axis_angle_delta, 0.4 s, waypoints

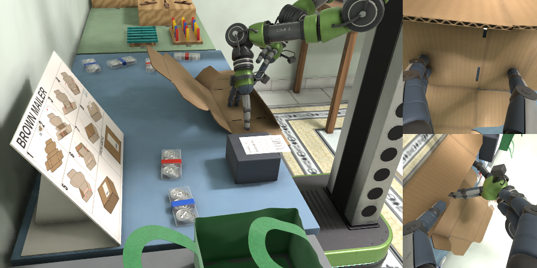R 362 -5 909, 61 70 -37, -3 49 87, 89, tips 0 -50 146, 12 56 146, -12 56 146. L 440 104 816, 2 0 -100, -8 100 0, 126, tips 0 75 146, 12 -75 147, -12 -74 146. Base. Camera 722 1138 1416, -13 -83 -54, -99 14 2

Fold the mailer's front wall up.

right position: -6.5 -0.4 -1.4; rotation: -0.76 0.27 0.59 0.1; gripper: 9.5; thumb: 0.0 -0.6 -0.1; index: 0.0 0.0 0.1; middle: 0.0 0.0 0.1
left position: -0.2 0.0 -0.8; rotation: 0.78 0.11 -0.61 1.1; gripper: 11.8; thumb: 0.0 -0.3 0.2; index: 0.0 0.5 0.2; middle: 0.0 0.3 0.1
base: 0.0 0.0 0.0
